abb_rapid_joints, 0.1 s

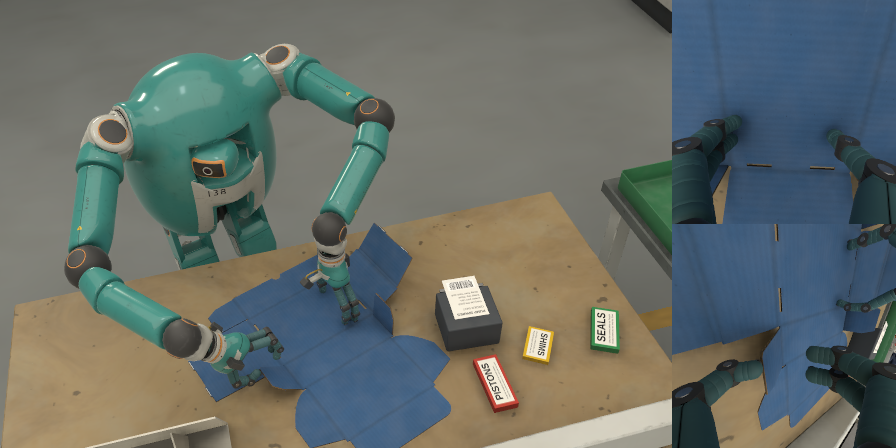R joints 70 49 -45 61 105 -73 -72, 611 -175 909, 10 64 -76, -1 77 64, 41, tips 0 -29 127, 12 29 131, -12 29 131. L joints 101 35 -92 77 97 -72 62, 525 49 868, 1 0 -100, -100 0 -1, 96, tips 0 56 145, 12 -54 147, -12 -60 147. Torso joints 467. Base. Camera 1487 -504 2180, -62 37 -69, 55 83 -5
T_ROB_R: MoveAbsJ [70.1,48.9,-45.2,61.3,105.5,-73.1,-72.3], vmax, fine, tool0;
T_ROB_R: g_MoveTo 41.0;
T_ROB_R: Set_thumb [0.0,-29.1,127.3];
T_ROB_R: Set_index [11.5,29.0,130.8];
T_ROB_R: Set_middle [-11.5,28.8,130.7];
T_ROB_L: MoveAbsJ [100.5,34.9,-92.3,76.9,97.1,-71.8,61.7], vmax, fine, tool0;
T_ROB_L: g_MoveTo 95.9;
T_ROB_L: Set_thumb [0.0,56.3,145.3];
T_ROB_L: Set_index [11.5,-53.6,146.7];
T_ROB_L: Set_middle [-11.5,-59.8,146.8];
Set_torso [467.3];
Set_base [0.0,0.0,0.0];

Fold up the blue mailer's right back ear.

T_ROB_R: MoveAbsJ [74.5,48.0,-49.0,64.7,103.9,-71.8,-65.3], vmax, fine, tool0;
T_ROB_R: g_MoveTo 38.0;
T_ROB_R: Set_thumb [0.0,-26.3,128.7];
T_ROB_R: Set_index [11.5,29.3,130.9];
T_ROB_R: Set_middle [-11.5,28.9,131.0];
T_ROB_L: MoveAbsJ [99.6,33.9,-92.7,75.1,97.4,-71.6,60.5], vmax, fine, tool0;
T_ROB_L: g_MoveTo 95.8;
T_ROB_L: Set_thumb [0.0,52.6,145.6];
T_ROB_L: Set_index [11.5,-58.1,146.7];
T_ROB_L: Set_middle [-11.5,-59.5,146.8];
Set_torso [466.0];
Set_base [-0.1,0.1,0.0];
